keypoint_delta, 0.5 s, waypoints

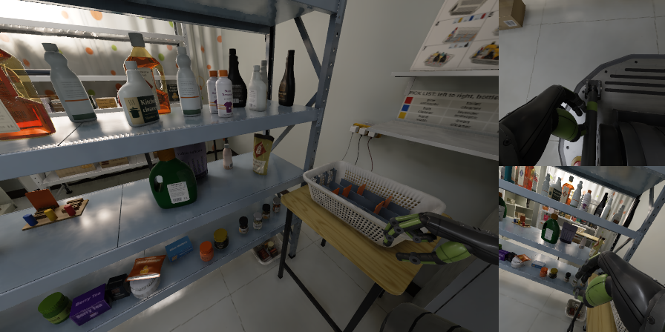R 314 324 229, -53 82 21, -42 -47 78, 17, tips 15 31 124, 23 62 125, 6 63 125, -10 40 66, -21 39 59. L -182 967 -139, 56 82 -4, 73 -52 -44, 17, tips 15 -30 124, 23 -62 125, 6 -63 125, -10 -41 66, -21 -39 60. Base. Head -29 29. Camera 1286, 0 48 88, 100 0 0

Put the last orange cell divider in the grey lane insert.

R499500500503502497499498504t500500500i500500500m501501500r500500500l500500500 L500500500497502502503498498t500500500i500499500m500500500r500500500l500500500 B540600529
